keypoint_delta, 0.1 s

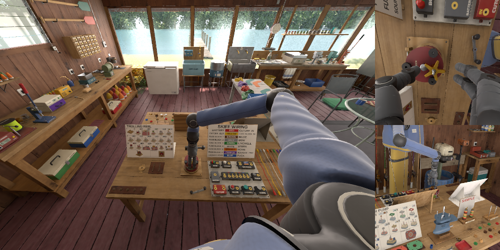R 31 795 552, -1 100 0, -3 0 -100, 80, tips 0 -52 177, 15 50 178, -15 50 178. Base. Camera 934, 0 63 77, 100 0 0

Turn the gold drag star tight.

R500500496499500505499500496t500500500i500500500m500500500 B500500500
